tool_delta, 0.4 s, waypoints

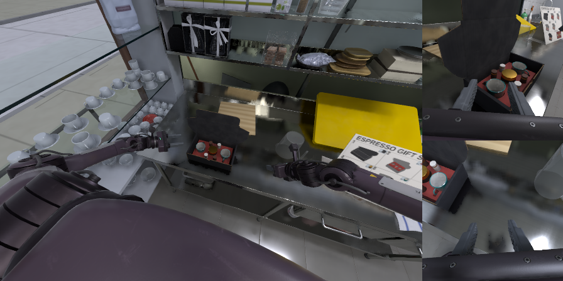R 298 596 309, -10 83 56, 98 0 19, 50. L -176 627 491, 90 28 32, 33 1 -94, 50. Base. Head 23 52. Camera 1625, 0 79 61, 100 0 0

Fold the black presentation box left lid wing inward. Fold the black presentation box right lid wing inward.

R593476565532516462500 L524420506476456509500 B500500500 E499500
